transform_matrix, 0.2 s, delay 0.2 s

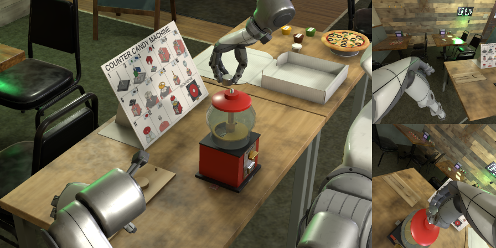R 541 -209 341, 3 1 -100, 97 24 3, 21, tips 16 32 134, 25 69 136, 6 69 135, -12 63 131. L 443 449 393, 8 -54 -84, -99 -14 0, 104, tips 9 10 133, 25 -112 135, 6 -113 135, -11 -113 131. Base. Camera -109 1046 1092, 45 -71 -54, -85 -53 0
right matrix: -0.237 0.971 0.025 0.541 0.972 0.236 0.011 -0.209 0.005 0.027 -1.000 0.341; gripper: 0.021; thumb: 0.016 0.032 0.134; index: 0.025 0.069 0.136; middle: 0.006 0.069 0.135; ring: -0.012 0.063 0.131
left matrix: 0.115 -0.990 0.077 0.443 -0.830 -0.138 -0.540 0.449 0.546 -0.002 -0.838 0.393; gripper: 0.104; thumb: 0.009 0.010 0.133; index: 0.025 -0.112 0.135; middle: 0.006 -0.113 0.135; ring: -0.011 -0.113 0.131
base: 0.000 0.000 0.000

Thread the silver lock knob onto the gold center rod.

right matrix: -0.339 0.940 0.031 0.541 0.941 0.338 0.018 -0.241 0.006 0.035 -0.999 0.320; gripper: 0.006; thumb: 0.015 0.050 0.128; index: 0.023 0.056 0.132; middle: 0.006 0.063 0.133; ring: -0.012 0.064 0.131
left matrix: 0.115 -0.990 0.077 0.443 -0.830 -0.139 -0.540 0.449 0.545 -0.002 -0.838 0.392
